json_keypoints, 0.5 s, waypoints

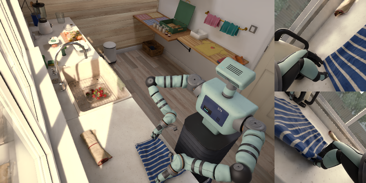R 390 -154 932, 14 0 -99, 99 0 14, 1, tips 13 29 105, 17 42 105, 4 43 106. L 542 119 953, 1 0 -100, -100 1 -1, 27, tips 12 -20 104, 18 -59 105, 4 -60 105. Base. Camera 938 397 2063, -41 -62 -67, -86 51 6
{"right": {"points": [372.3, -154.2, 1050.3, 379.3, -154.5, 930.1, 399.7, -154.4, 933.0], "thumb": [12.9, 29.3, 105.3], "index": [17.1, 41.9, 105.3], "middle": [4.2, 43.3, 105.6]}, "left": {"points": [541.3, 119.2, 1072.8, 518.8, 119.5, 952.7, 565.5, 119.3, 953.0], "thumb": [12.4, -20.2, 104.5], "index": [17.8, -59.1, 105.1], "middle": [3.6, -60.0, 105.4]}, "base": [0.0, 0.0, 0.000]}

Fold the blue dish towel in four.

{"right": {"points": [372.0, -154.5, 1050.3, 379.3, -154.6, 930.1, 399.1, -154.6, 932.9], "thumb": [15.3, 53.7, 95.6], "index": [16.2, 26.9, 98.1], "middle": [4.2, 35.0, 101.5]}, "left": {"points": [460.2, 112.4, 1093.0, 437.1, 112.8, 972.9, 484.6, 112.5, 973.1], "thumb": [12.5, -18.9, 104.5], "index": [17.8, -58.9, 105.2], "middle": [3.6, -59.6, 105.8]}, "base": [-0.2, 0.0, 0.000]}
